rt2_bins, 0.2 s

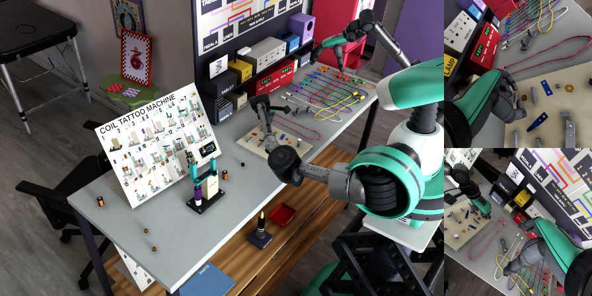R 470 -262 1198, 0 0 -100, 99 17 0, 96, tips 15 -12 123, 21 106 124, 4 106 125, -13 107 122, -28 104 102. L 597 -85 932, -1 0 -100, -35 94 0, 14, tips 18 -27 106, 17 -67 108, 6 -44 74, -10 -40 67, -22 -39 60. Base. Camera -138 1040 1950, 50 -57 -65, -75 -66 0

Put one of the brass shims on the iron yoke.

0 128 128 128 128 128 128 0 128 128 128 128 128 128 128 128 128 128 128 128 128 128 128 128 128 117 129 127 126 219 128 128 128 128 128 128 128 128 128 128 128 128 128 128 128 128 128 128
